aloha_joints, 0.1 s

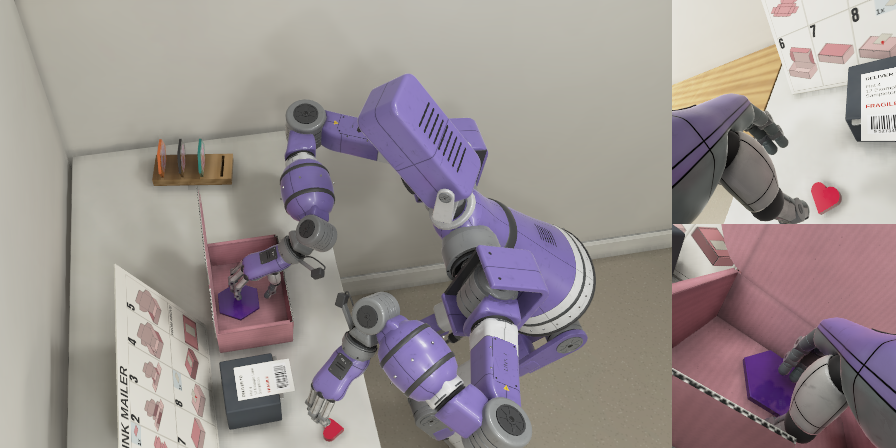R joints 131 31 -102 123 38 -85 99, 542 -28 27, 25 0 -97, 97 0 25, 50, tips 15 14 124, 21 79 125, 4 80 125, -12 79 121. L joints 145 79 -85 135 73 -105 86, 427 319 133, -1 -1 -100, -80 -60 2, 62, tips 15 -9 124, 21 -85 125, 4 -85 125, -13 -86 122. Torso joints 289. Base. Camera 566 1080 1559, -12 -64 -76, -98 18 1
[2.537, 1.382, -1.489, 2.362, 1.281, -1.827, 1.501, 0.64, 0.015, -0.009, 0.124, 0.021, -0.085, 0.125, 0.004, -0.085, 0.125, -0.013, -0.086, 0.122, 2.288, 0.537, -1.774, 2.142, 0.669, -1.479, 1.720, 0.52, 0.015, 0.014, 0.124, 0.021, 0.079, 0.125, 0.004, 0.080, 0.125, -0.012, 0.079, 0.121, 0.289, 0.000, 0.000, 0.000]

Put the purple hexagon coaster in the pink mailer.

[2.538, 1.383, -1.488, 2.362, 1.282, -1.828, 1.501, 0.64, 0.015, -0.008, 0.124, 0.021, -0.086, 0.125, 0.004, -0.085, 0.125, -0.013, -0.086, 0.122, 2.375, 0.550, -1.697, 2.107, 0.863, -1.478, 1.620, 0.55, 0.015, 0.011, 0.124, 0.021, 0.080, 0.126, 0.004, 0.079, 0.125, -0.012, 0.079, 0.121, 0.289, 0.000, 0.000, 0.000]
